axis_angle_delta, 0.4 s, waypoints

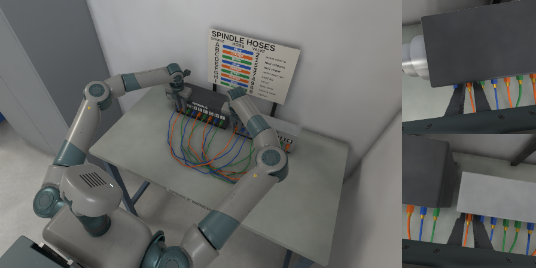R 774 -181 62, 24 -1 -97, -3 -100 0, 19. L 784 127 61, 17 0 -99, -3 -100 0, 19. Base. Camera -85 -398 1006, 60 29 -75, 43 -90 0

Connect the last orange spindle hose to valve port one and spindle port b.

right position: -0.5 -0.1 2.8; rotation: 0.17 -0.80 -0.57 1.0
left position: -0.4 0.0 2.9; rotation: -0.40 -0.91 -0.10 0.6
base: 0.0 0.0 0.0
